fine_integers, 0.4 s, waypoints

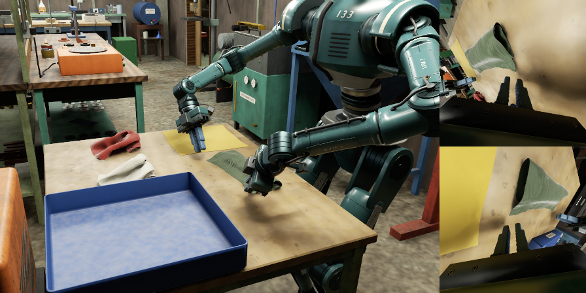R 455 -156 40, -2 66 -75, -50 64 58, 13. L 428 141 42, -1 -67 -74, 51 64 -58, 13. Base. Camera 873 958 518, -37 -85 -37, -92 40 2
45499,-15552,4011,-7347,26897,10253,1261,42768,14123,4220,7324,26747,-10323,1345,0,0,0

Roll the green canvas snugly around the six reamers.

45352,-15515,4400,-9149,26155,9747,5396,42601,14087,4617,9291,25971,-9785,5480,5,37,-2
